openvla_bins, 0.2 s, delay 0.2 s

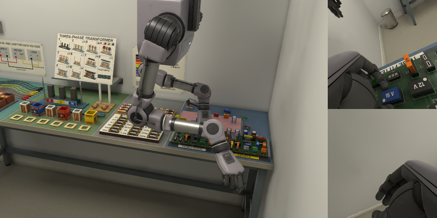R 257 284 1147, 8 94 34, 44 28 -86, 17, tips 15 31 124, 22 63 125, 5 62 125, -11 40 66, -27 38 59. L 186 142 1660, -6 91 42, -1 -42 91, 14, tips 15 -26 124, 22 -67 125, 5 -43 69, -11 -40 61, -28 -39 55. Base. Camera 844, 3 -91 -42

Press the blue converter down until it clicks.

128 128 128 128 128 128 44 128 128 128 128 128 128 128 128 128 128 128 128 128 128 128 125 122 127 128 128 128 40 128 128 128 128 128 128 128 128 128 128 128 128 128 129 129 128 128 128
